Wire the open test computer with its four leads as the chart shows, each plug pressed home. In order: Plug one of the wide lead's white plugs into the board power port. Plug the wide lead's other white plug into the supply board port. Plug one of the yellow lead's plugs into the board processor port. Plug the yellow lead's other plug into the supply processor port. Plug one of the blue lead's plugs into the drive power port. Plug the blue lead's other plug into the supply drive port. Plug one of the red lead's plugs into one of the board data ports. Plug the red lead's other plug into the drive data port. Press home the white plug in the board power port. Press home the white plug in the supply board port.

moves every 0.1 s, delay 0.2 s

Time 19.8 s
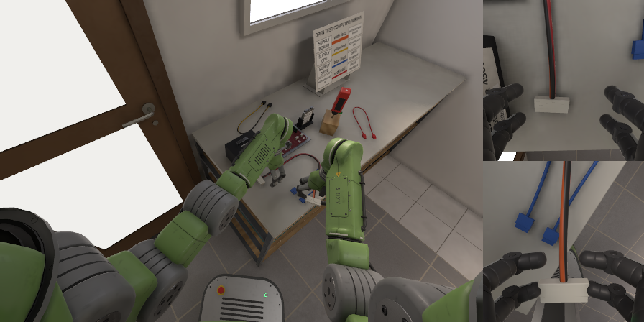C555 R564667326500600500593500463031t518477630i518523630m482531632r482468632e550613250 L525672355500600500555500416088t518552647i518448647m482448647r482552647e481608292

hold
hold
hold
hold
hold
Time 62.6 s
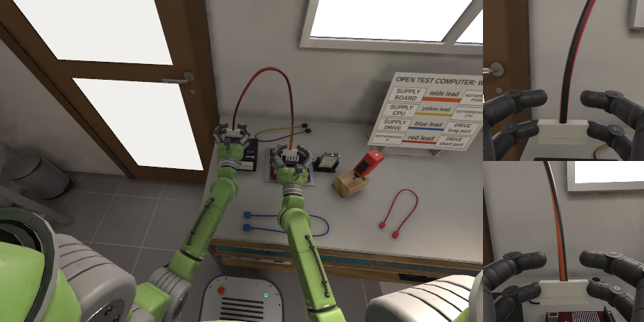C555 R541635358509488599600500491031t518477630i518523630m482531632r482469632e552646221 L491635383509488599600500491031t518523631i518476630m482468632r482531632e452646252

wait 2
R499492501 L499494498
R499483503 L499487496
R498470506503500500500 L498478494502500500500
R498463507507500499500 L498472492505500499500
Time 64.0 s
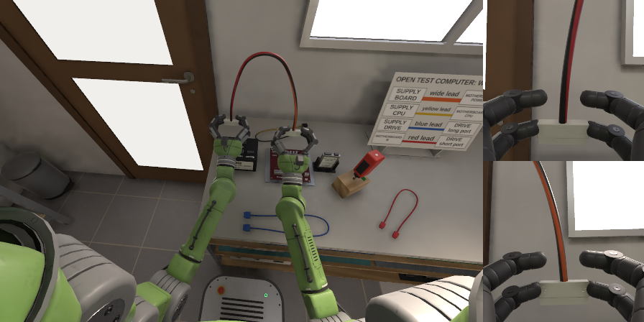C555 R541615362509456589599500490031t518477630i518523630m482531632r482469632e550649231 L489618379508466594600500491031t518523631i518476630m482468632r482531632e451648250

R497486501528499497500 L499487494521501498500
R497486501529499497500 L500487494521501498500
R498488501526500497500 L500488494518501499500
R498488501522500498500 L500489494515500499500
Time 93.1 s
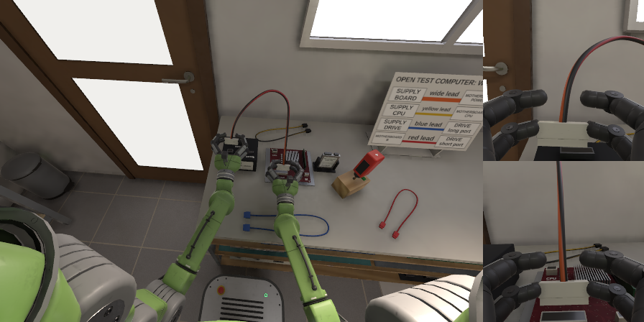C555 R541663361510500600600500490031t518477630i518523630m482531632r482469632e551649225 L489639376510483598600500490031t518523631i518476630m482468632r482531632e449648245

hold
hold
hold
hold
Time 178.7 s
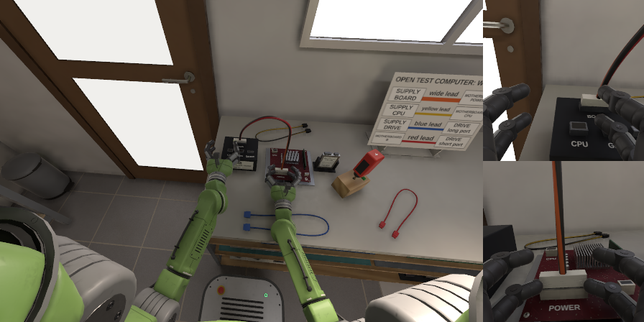C555 R540673360510502599599501490061t518461640i518539640m482529638r482469638e551649227 L481653375508510599600498492074t518545646i518455646m482455646r482545646e447643242

R499498493t500500499m500487498r500515498 L493489506e501499500
R497495477t500501500m500490498r500512498 L486477507498498500500
R496492460t500501500m500492497r500510497 L480464507496496501500
R496489447500501500500m500505499r500496499 L475455507493493501500
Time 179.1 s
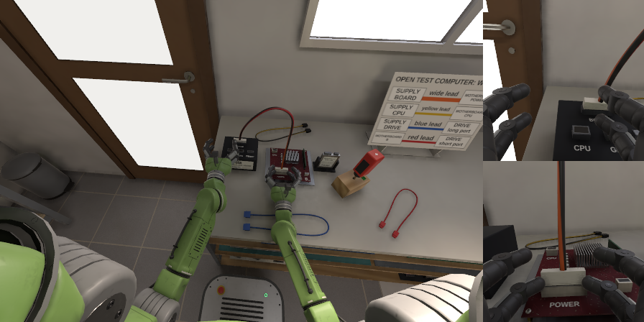C555 R540672358510502599599502490063t518460641i518539641m482528642r482471642e552649224 L479651375508510599600498492074t518545646i518455646m482455646r482545646e447643241

R498483445498503500500m500516501r500483501 L474450507491491501500
R504475455494507501500m500517501r500482501 L474451509490490500500
R510468469489512502500m500512500 L473452512489489500500
R515465488484516503500r500494500 L472452513488489500500
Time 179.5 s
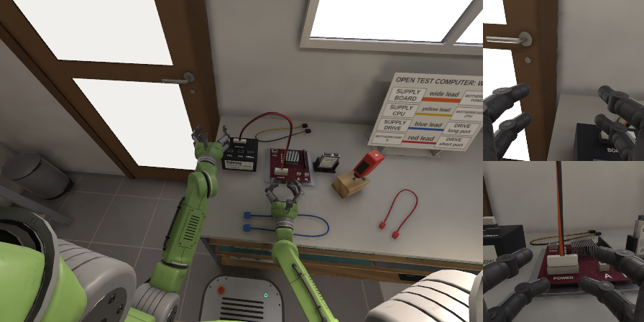C555 R539668340512503599599501488062t518461641i518539641m482527640r482473640e561644210 L470635379500519598600498501074t518545646i518455646m482455646r482545646e449637245

R518464504481518505500e491509518 L472453513488488499500
R520462511481518506500m500501500e475516531 L472453512489488498500
R520462511481518507500e466518543 L471453511489489498500
R521461510481519509500e461516557 L472451510490490498500
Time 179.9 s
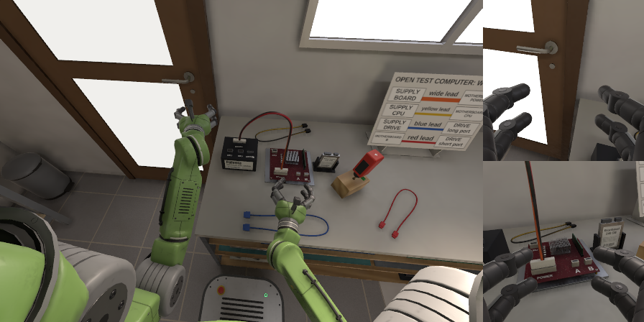C555 R545655332531523592595501468062t518461641i518539641m482539640r482461641e566642209 L458615384485534593599499516074t518545646i518455646m482455646r482545646e452629258

R522460510482519510500 L473454509491491498500
R523459511483518511500 L477460507494493498500
R523459511484518511500 L482468505496496499500
R524458510486517512500 L488478503
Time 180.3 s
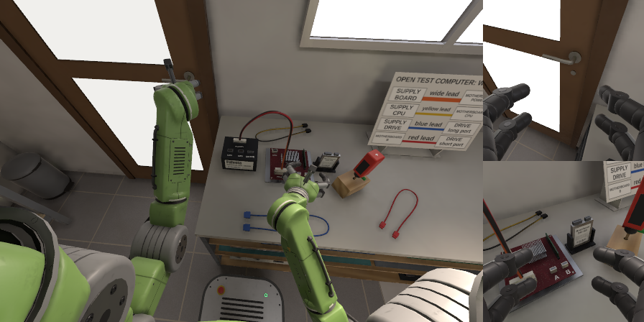C555 R555640336548549573583501445062t518461641i518539641m482539640r482461641e552648229 L446596388474547585596500530074t518545646i518455646m482455646r482545646e454616276

R523457509488515512500 L493486501
R521460508492511509500e496476540 L497493499500499500500e500501509
R517466506495507505500
R512476504497504503500
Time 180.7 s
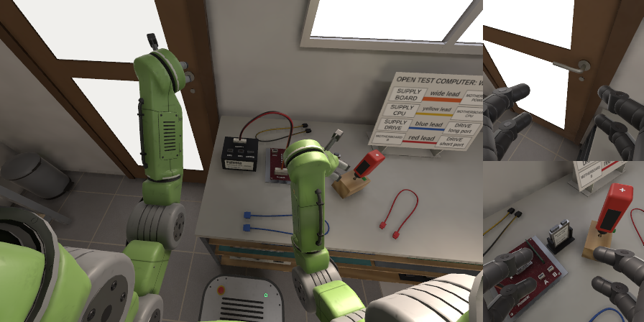C555 R565625339552570549569500427062t518461641i518539641m482539640r482461641e543640260 L441587390472550582594500533074t518545646i518455646m482455646r482545646e453608282

R508485502499502501500
R503493500
R501497499
hold
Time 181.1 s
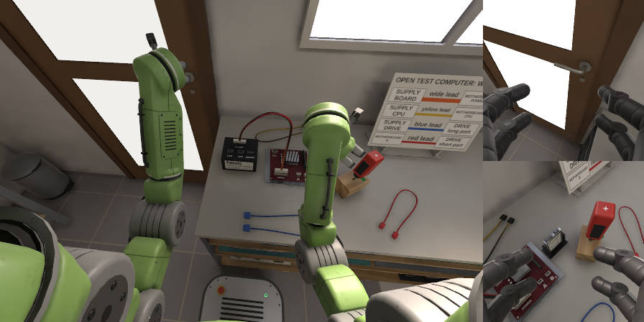C555 R570615342551575542564500423062t518461641i518539641m482539640r482461641e544630269 L440587390471550581594500534074t518545646i518455646m482455646r482545646e453610284

hold
B500501498
B498504494
B496508486
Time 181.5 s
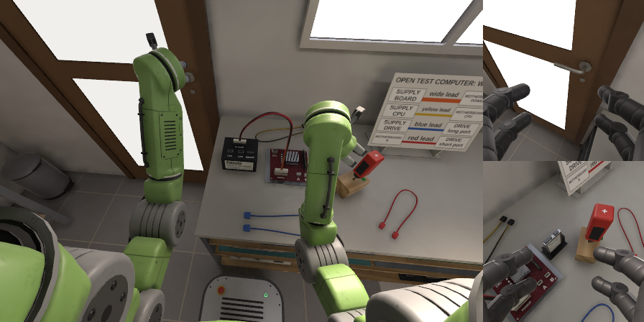C555 R570615342552574543564500423062t518461641i518539641m482539640r482461641e544630269 L440587390471550581594500534074t518545646i518455646m482455646r482545646e453610284

B493513478
B491517471
B489521464
B487525456
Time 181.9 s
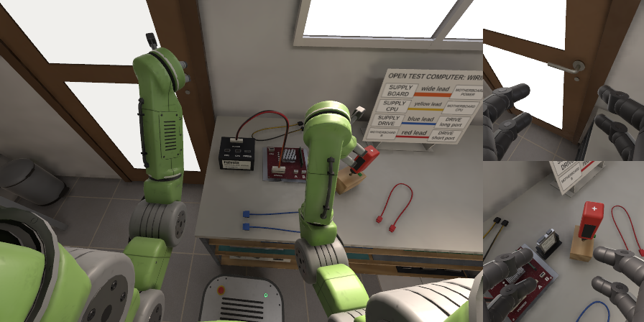C555 R570615341552574543564500423062t518461641i518539641m482539640r482461641e543630269 L440587389471550581594500534074t518545646i518455646m482455646r482545646e453610283

B485530450
B484534444
B482537437
B481540432
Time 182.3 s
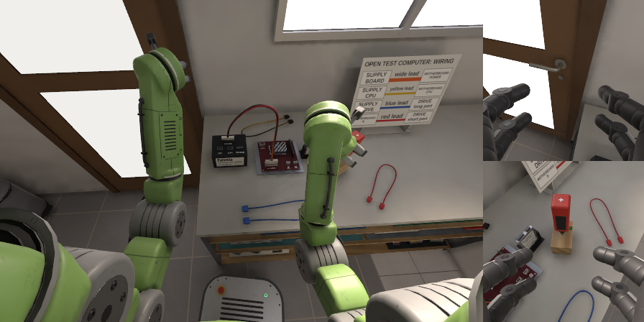C555 R570615342552574543564500423062t518461641i518539641m482539640r482461641e544630271 L440587390471550581594500534074t518545646i518455646m482455646r482545646e453610284

B480543428
B479546423
B478547419
B477550416
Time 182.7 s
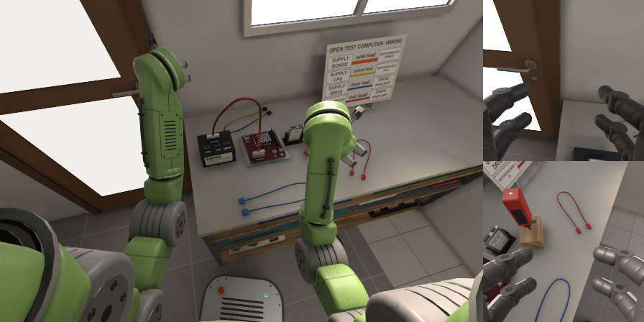C555 R570615342552574543564500423062t518461641i518539641m482539640r482461641e544630272 L440587390471550581594500534074t518545646i518455646m482455646r482545646e454610284

B477551415
B476552413
B476553412
B476554410
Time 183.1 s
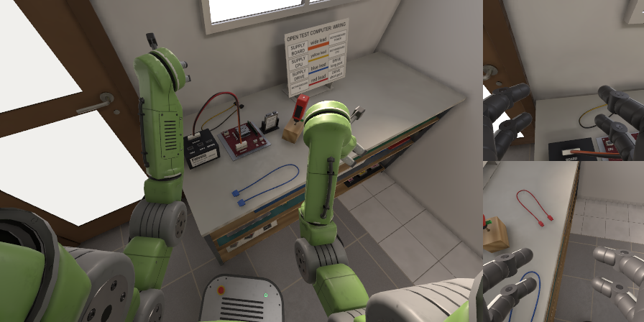C555 R570615342552574543564500423062t518461641i518539641m482539640r482461641e545630272 L440587390471550581594500534074t518545646i518455646m482455646r482545646e454610284

L499499499 B476553410
B477552412
B477551415
B477550417
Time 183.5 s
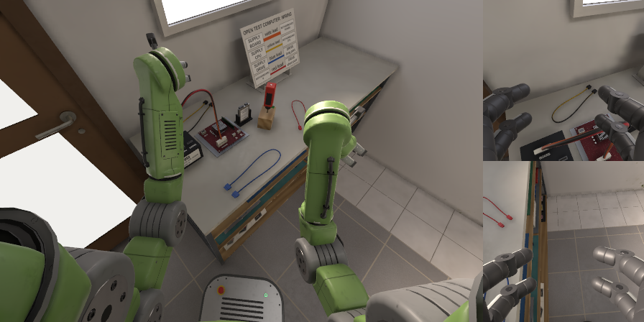C555 R570615342552574543564500423062t518461641i518539641m482539640r482461641e545630272 L440587390471550581594500534074t518545646i518455646m482455646r482545646e454610284

B478548418
B479546422
B480544427
B480541432
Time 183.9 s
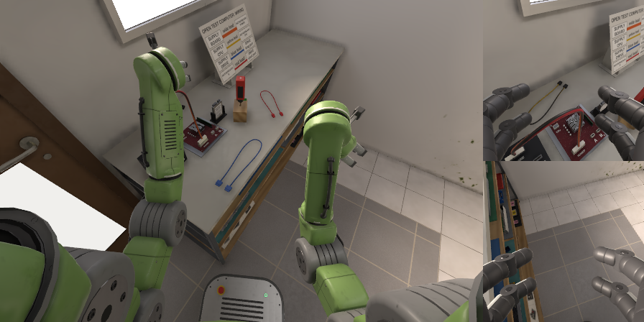C555 R570615342552574543564500423062t518461641i518539641m482539640r482461641e545630272 L440587390471550581594500534074t518545646i518455646m482455646r482545646e454610284

B482537437
B484533442
B486530449
B487526455
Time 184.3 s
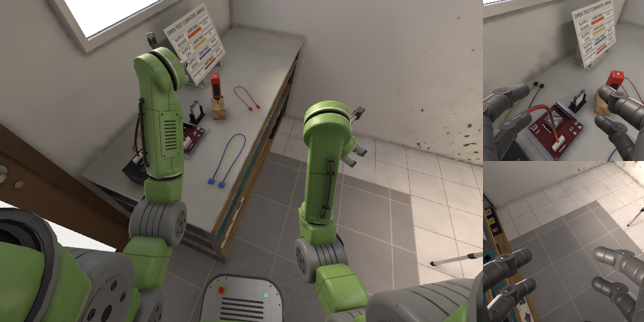C555 R570614342552574543564500423062t518461641i518539641m482539640r482461641e545630271 L441587390471550581594500534074t518545646i518455646m482455646r482545646e454610284

B488522462
B491518469
B493514477
B495509485
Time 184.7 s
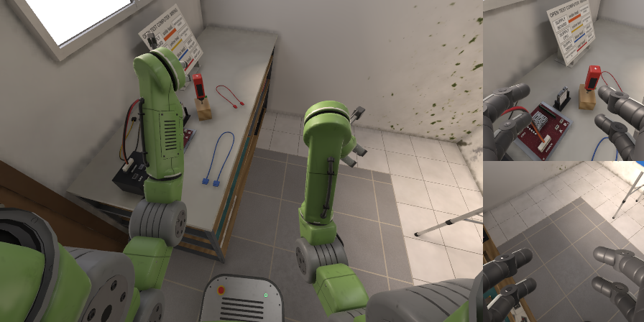C555 R570615342552574543564500423062t518461641i518539641m482539640r482461641e545630270 L441587390471550581594500534074t518545646i518455646m482455646r482545646e454610284

B497504493
B499504497
B499509497
B499517493
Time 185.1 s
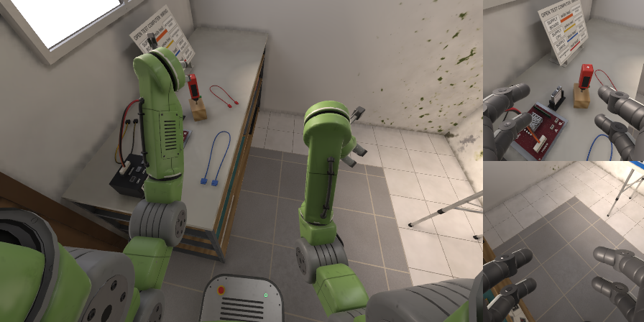C555 R570614342552574543564500423062t518461641i518539641m482539640r482461641e545630269 L441587390471550581594500534074t518545646i518455646m482455646r482545646e454610284

B498526490
B497535487
B496543484
B496549481
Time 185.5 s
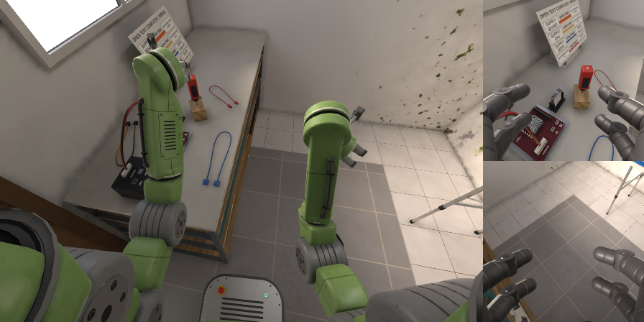C555 R569615342551574543564500423062t518461641i518539641m482539640r482461641e543630269 L440587390471550581594500534074t518545646i518455646m482455646r482545646e453610284

B495554479
B495559478
B495563476
B495565475
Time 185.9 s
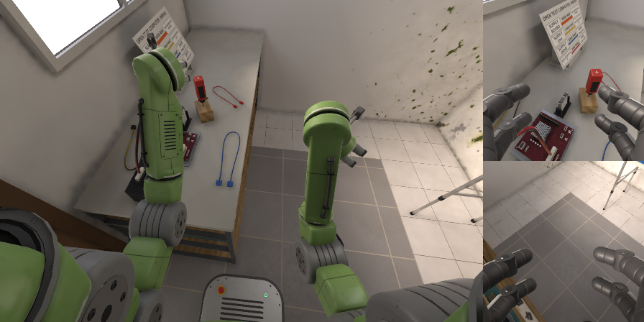C555 R570615342552574543564500423062t518461641i518539641m482539640r482461641e546630270 L440587390471550581594500534074t518545646i518455646m482455646r482545646e456610284

B495567475
B495568475
B495567475
B495564475
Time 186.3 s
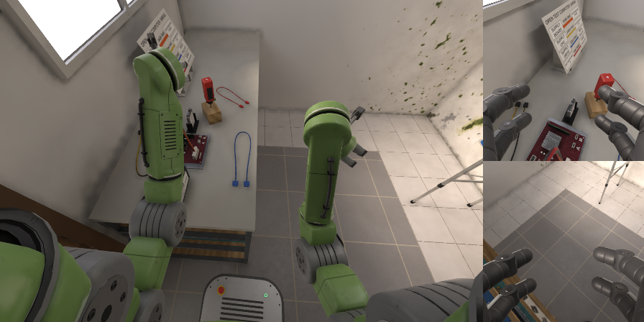C555 R570615342552574543564500423062t518461641i518539641m482539640r482461641e547630270 L440587390471550581594500534074t518545646i518455646m482455646r482545646e456610284

B495561476
B495557478
B496552481
B496546483
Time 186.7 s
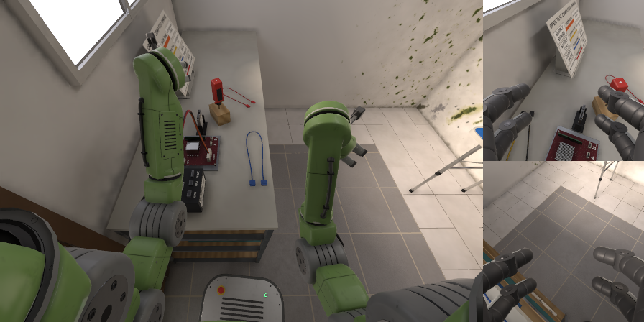C555 R570615342552574543564500423062t518461641i518539641m482539640r482461641e547630270 L441587390471550581594500534074t518545646i518455646m482455646r482545646e457610284

B497539485
B497531488
B498522491
B498514495
